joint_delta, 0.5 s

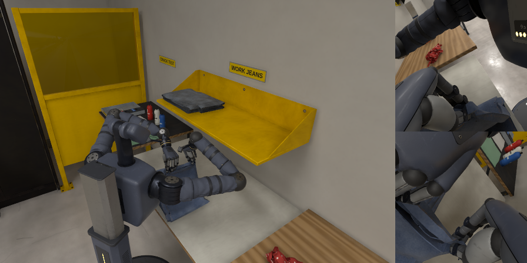R joints 79 45 -57 123 82 -87 7, 450 -115 992, 12 -18 -98, 44 89 -10, 3, tips 16 33 124, 21 49 125, 5 52 126, -13 47 122, -28 49 110. L joints 117 25 -110 112 -19 49 120, 307 -46 992, -28 -9 -96, 44 87 -21, 0, tips 13 -36 125, 22 -48 125, 4 -52 127, -13 -49 122, -28 -50 110. Torso joints 597. Base. Camera -648 -726 1832, 79 41 -45, 46 -89 1

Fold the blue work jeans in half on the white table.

R494518507508504502500497t503529487i499481492m500490495r500500500l500500500 L496487505493502502498500t506466484i497516492m500511494r500501499l501500500 B500500503
